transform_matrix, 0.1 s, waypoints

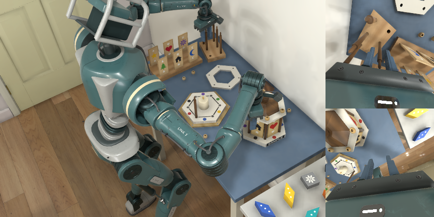R 340 -412 243, 0 0 -100, -42 -91 0, 36. L 603 220 106, 0 0 -100, -99 -11 0, 29. Base. Camera -323 -1111 1413, 28 61 -74, 84 -53 -12
right matrix: 0.908 -0.418 0.002 0.340 -0.418 -0.908 -0.001 -0.412 0.002 0.000 -1.000 0.243; gripper: 0.036
left matrix: 0.106 -0.994 0.002 0.603 -0.994 -0.106 0.003 0.220 -0.003 -0.002 -1.000 0.106; gripper: 0.029
base: 0.000 0.000 0.000

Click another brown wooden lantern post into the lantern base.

right matrix: 0.909 -0.416 -0.001 0.340 -0.416 -0.909 0.003 -0.412 -0.002 -0.002 -1.000 0.243
left matrix: 0.107 -0.994 -0.005 0.603 -0.994 -0.107 0.009 0.220 -0.009 0.004 -1.000 0.107; gripper: 0.000
